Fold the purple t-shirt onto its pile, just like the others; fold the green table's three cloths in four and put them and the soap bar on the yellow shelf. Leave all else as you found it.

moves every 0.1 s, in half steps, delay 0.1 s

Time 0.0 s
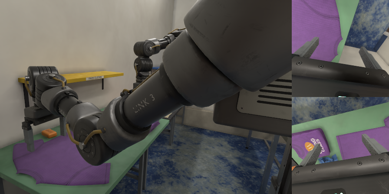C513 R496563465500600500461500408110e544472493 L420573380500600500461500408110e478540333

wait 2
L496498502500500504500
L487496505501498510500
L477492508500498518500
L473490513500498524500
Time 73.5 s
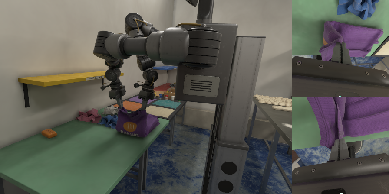C513 R499577485487599495538510592003e479455507 L465577499521597515538478590003e458490430

hold
hold
R500500502
hold
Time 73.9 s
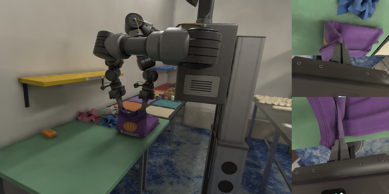C513 R499577484487599495538510592003e479455507 L465577499521597515538477590003e458490430

hold
hold
hold
hold
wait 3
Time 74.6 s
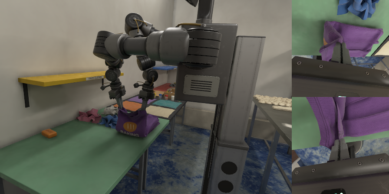C513 R499577485487599495538510592003e479455508 L465577499521597515538477590003e458490430

hold
R500508500507500491500e498508498 L500508500498500500500
R500516500512500483500e494514501 L500516500496500498500
R500514500509500487500e494514499
Re498506500
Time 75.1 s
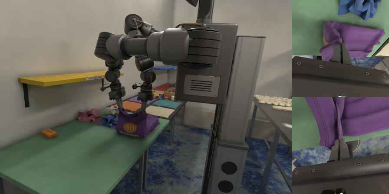C513 R499579485494600500539503592003e478456508 L465579499522597514537479590003e459491431

hold
hold
hold
hold
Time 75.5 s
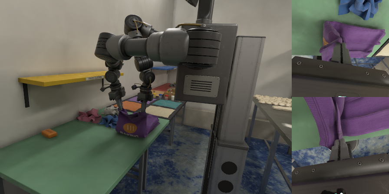C513 R499579485495600500539502592003e478457508 L465579499522597514537479590003e460491432

hold
L500502502
hold
hold
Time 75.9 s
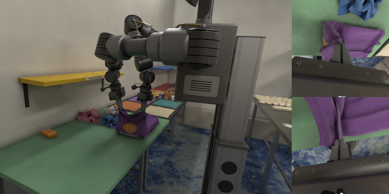C513 R499579485495600500539502592003e478457508 L465579499522597514537479590003e460491432

hold
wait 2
Re495522530
Re492542558
Re493556570
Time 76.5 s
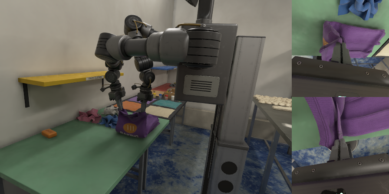C513 R499579484495600500539502592003e477458510 L465579499522597514537478590003e460491432

R500502502e494560564 L500502502498500500500
Re496566558 L500500500
Re499572554
Re502570546
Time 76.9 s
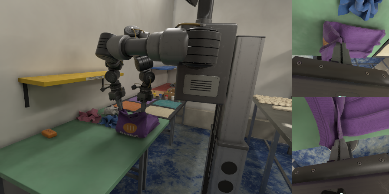C513 R499579485495600500539502592003e476470524 L465579499522597513537479590003e460491433

Re502544524
hold
hold
hold
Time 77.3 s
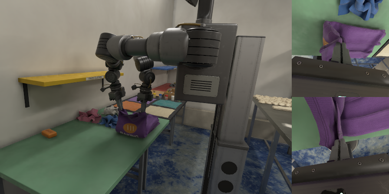C513 R499580485495600500539502592003e476480530 L465579499522597513537479590003e460491432

hold
hold
hold
R500500498 L500500498 B500500499
R500500498500498500500 B500500498
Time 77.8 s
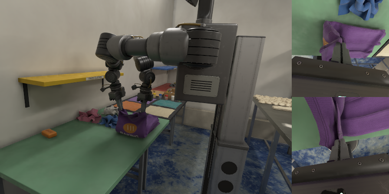C513 R499580485495600500539502592003e476480530 L465579499522597513537479590003e460491432

R498500498 L498500498 B500500496
R498500498 L498500498 B500500495
R498500498 L496500496 B500500493
R498498496500498500500 L497498494500498500500 B500500492
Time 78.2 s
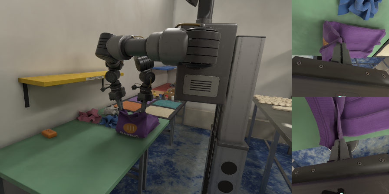C513 R499580485495600500539502592003e477480530 L465579500522597513538479590003e460491433

R497498494 L495498491 B500500491
R495500491500496500500 L493500487500496500500 B500500490
R493500491 L491500485 B500500489
R493500489500496500500 L491500485500496500500 B500500488
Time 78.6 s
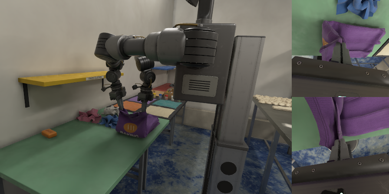C513 R500579486495600500540502592003e479480532 L466579501523597513539479590003e458491434

R493500489500496500500 L491500485500496500500 B500500486
R493500489500494500500 L490500483500494500500 B500500485
R491500487500494500500 L488500481500494500500 B500500484
R489500485500494500500 L486500479500494500500 B500500483
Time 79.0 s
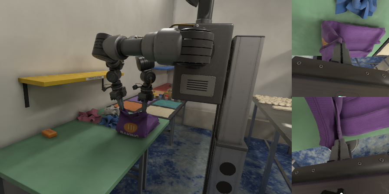C513 R500580486495600500540502591003e483480534 L467579502523597512540479589003e455491435

R487500485500494500500 L484500476500494500500 B500500482
R488500483500494500500 L484500474500494500500 B500500481
R488498483500494500500 L484500474500492500500 B500500481
R488498481500492500500 L483498472500492500500 B500500480
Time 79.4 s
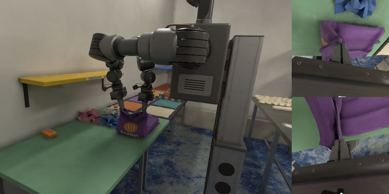C513 R500580487495600501541502591003e487480536 L467579502523597512541479589003e452491436

R486500481500492500500 L483498472500492500500 B500500479
R486500481500492500500 L481500470500492500500 B500500477
R486500481500492500500 L481500470500492500500 B500500478
R484500478500490500500 L479500468500492500500 B500500477
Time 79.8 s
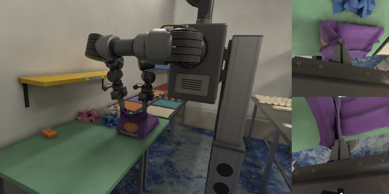C513 R501580487495600501542501591003e493480538 L468579503523597512541479589003e447492437

R484500476500490500500 L479500466500490500500 B500500477
R484500476500490500500 L479500466500490500500 B500500476
R484500476500490500500 L477498468500490500500 B500500476
R482500478500490500500 L477498466500492500500 B500500475
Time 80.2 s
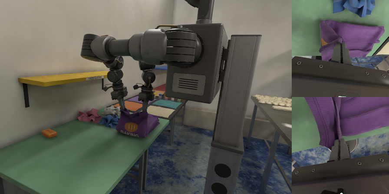C513 R501580487495600501542501591003e498480539 L468579503522597512541479589003e442492438

R482500478500490500500 L477500464500492500500 B500500475
R482500476500490502500 L477500464500490500500 B500500475
R482498474500490502500 L477500464498488500500 B500500475
R482498474500490500500 L475500463498490500500 B500500475
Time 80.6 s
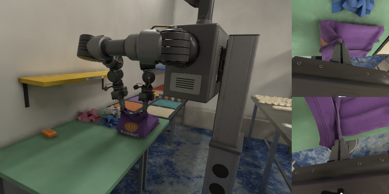C513 R501580488495600501542501591003e504480540 L468579504522597512542479588003e437493439

R482500474500490500500 L475500463500490500500 B500500475
R482500476500490500500 L477500464500490500500 B500500476
R482500476500490500500 L477500464500490500500 B500500476
R482500476500490500500 L475500465500490500500e480494460 B500500476
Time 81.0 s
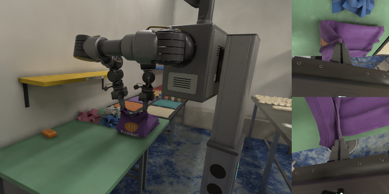C513 R501580488495600501542501591003e509481540 L468579504522597512542479588003e433493441

R482500476498490500500 L477500466500490498500 B500500476
R482500476498490500500 L479500466500490500500 B500500477
R482500476500492500500 L477502466500490500500 B500500477
R482498476500490500500 L477498466500490500500 B500500478
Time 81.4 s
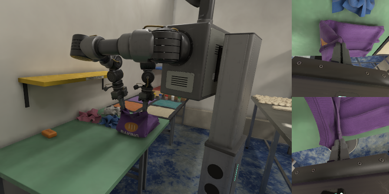C513 R501580488495600500542502591003e515481540 L468579504523597512542479588003e429493443

R482498478500490502500 L479498466500492500500 B500500479
R484500478500490502500 L479500468500492500500 B500500480
R486500481500492500500 L479500470500492500500 B500500480
R486500481500492500500 L481500470500492500500 B500500481
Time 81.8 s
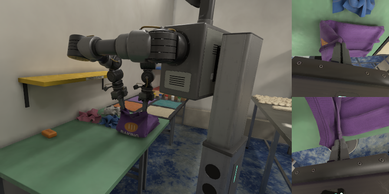C513 R501580487495600501542502591003e519481538 L468579504523597512542479588003e425493444

R486500481500492500500 L483500470500492500500 B500500482
R486500481500492500500 L483500472500492500500 B500500483
R488498481500492500500 L482498474500492500500 B500500484
R488498483500494500500 L484498474500492500500 B500500485
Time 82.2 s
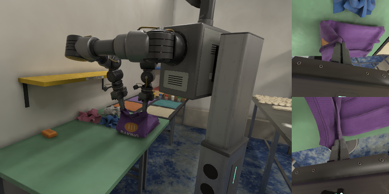C513 R501580487495600501542502591003e522482537 L468579503523597512541479589003e422493445

R489500485500494500500 L484500476498494500500 B500500486
R489500485500494500500e492492481 L486500479498494500500 B500500487
R489500487500494500500e492494483 L486500481500494500500e488496479 B500500488
R491498487500494500500 L488500481500494500500 B500500490
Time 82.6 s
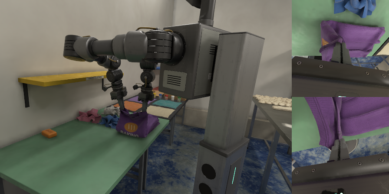C513 R500580487495600501541501591003e525481535 L467579503523597512541479589003e420494446

R491498487 L490498481500496500500 B500500491
R493500489500496500500 L490500483500496500500 B500500492
R493500491500496500500 L491500485500496500500 B500500493
R495500491500496500500 L493500489500496500500 B500500495
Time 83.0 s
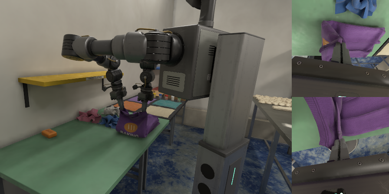C513 R500579486495600501541501591003e526481534 L467579502522597512540479589003e419493445

R495500491 L493500489 B500500496
R497500494500498500500 L495500491500498500500
R498500496 L497500494500498500500
R498500496500498500500 L498500496
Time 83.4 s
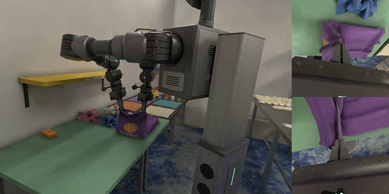C513 R499579486495600501540501592003e527481533 L466579501522597513539479590003e418493444

L498500496
R498500498 L498500496
hold
hold
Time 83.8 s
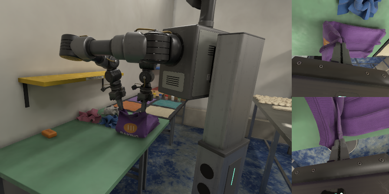C513 R499580485495600501539501592003e526481532 L466579500522597513539479590003e417493443

hold
hold
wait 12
R505498511496500504500 L505498511496500504500
R512494523491500507500 L510496523489500507500
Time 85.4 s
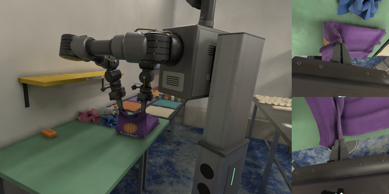C513 R499580485495600500539501592003e526481532 L465579500522597512539480590003e417493443

R518494538487500511500 L516494538485500511500
R522494546485500513500 L519494548481498512500
R521494548485502515500 L519496548479498514500e559468598
R520496546483502514500 L518496546479500514500e571460599
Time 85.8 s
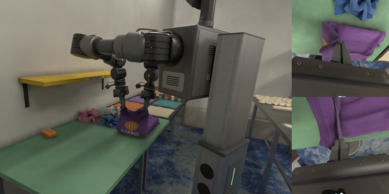C513 R503578493487599491539513591003e534482545 L469578508515599501539493592003e424490457

R520496544483500514500 L518496544478500516500e581460598
R520498546483500514500 L518498546479500514500e589464593
R520502546481500512500 L520502546479500514500e596480588
R518504546481500512500 L517502548479500514500e599490580
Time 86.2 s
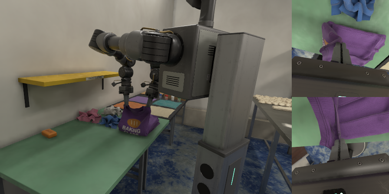C513 R506578502477595479537528588003e551486562 L472578517505599485539512591003e440483478

R518508546481502512500 L518508546479500514500e609498577
R518510544481502510500 L516510542479500514500e620508572
R514508538485502509500 L515508536483502512500
R510508525489500507500 L511506527487502509500
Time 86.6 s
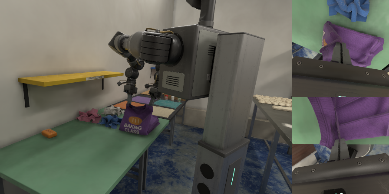C513 R510579512470589467535543583003e570493574 L475580526496595470537530588003e462482494

R503504512493500505500 L505504513
R500502502
hold
hold
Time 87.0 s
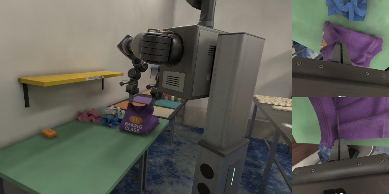C513 R511580514467587463534547581003e577496577 L477580529493594466537534587003e473485499

hold
hold
hold
hold
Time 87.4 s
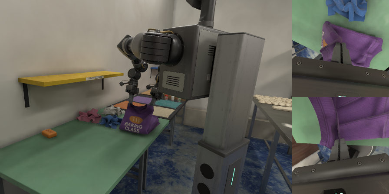C513 R511580514467587463534547581003e577496577 L477580529493594466537534587003e473485499

hold
hold
R500500498 L500500498 B500500499
R500500496 L500500496 B501500497
R501500492 L501498494500498500500 B503500495
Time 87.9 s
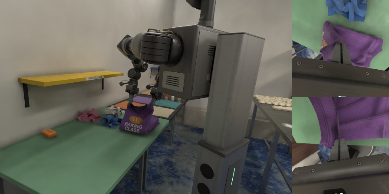C513 R511580514467587463534547581003e577496577 L477580529493594466537534587003e473485499

R501500492500498500500 L501498492 B504500493
R499500490 L499500488 B504500491
R499500486500498500500 L498502484500498500500 B505500490
R500498482500496500500 L496500478500496500500 B507500488
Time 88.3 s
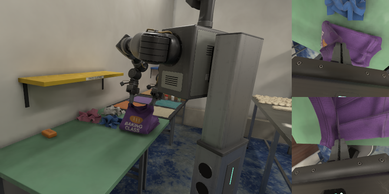C513 R512580515467587464535547581003e578496578 L478580530493594466538534586003e471484501

R498498480 L497498474500494500500 B508500486
R496500480500496498500 L495500473 B508500484
R496502476500494500500 L493500471498496500500 B508500483
R495500471500494500500 L491498465498494500500 B509500482
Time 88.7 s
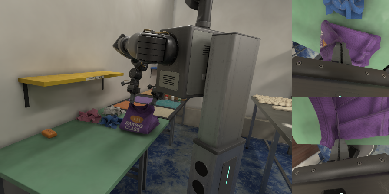C513 R513580516467587464536547580003e579497579 L479580531492594466538534586003e465483505

R495498469500494500500 L490498461500492500500 B510500481
R493500467500492500500 L488500459500492500500 B511500479
R491500465500492500500 L488500457500492500500 B512500478
R491500465500492500500 L488500455498492500500 B512500477
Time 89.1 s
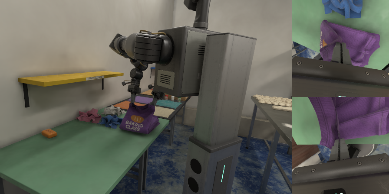C513 R513580516466587465537547580003e580497580 L480580532492594466539534585003e459483511

R492500463500492500500e467496489 L486500454498492500500 B512500477
R492500461500492500500 L485500450500492500500 B512500476
R490498461500490500500 L485500450500492500500 B513500476
R488500461500490500500 L483500450500490498500 B513500476
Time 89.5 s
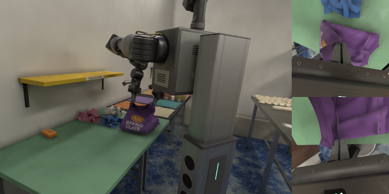C513 R514580517466587465538547580003e580497581 L480580533491594466540534585003e451483518

R488500461500490500500 L483500450500490500500 B513500475
R488500461500492500500 L483500450498490500500 B512500476
R488500461500490500500 L485498448498490500500 B512500476
R490500461500490500500 L483498448500490500500 B513500477
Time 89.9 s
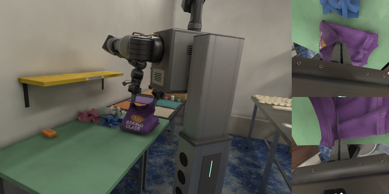C513 R514580517466587465538547580003e579498581 L480580534491594466541534585003e445483526

R488500463500490500500 L483500450500492500500e462500476 B512500477
R488500463498492500500 L481500452498492500500e464500476 B512500478
R489498465500492500500 L482500454498490500500e466498479 B511500479
R489498467500492500500 L484498456500490500500e464498478 B510500480
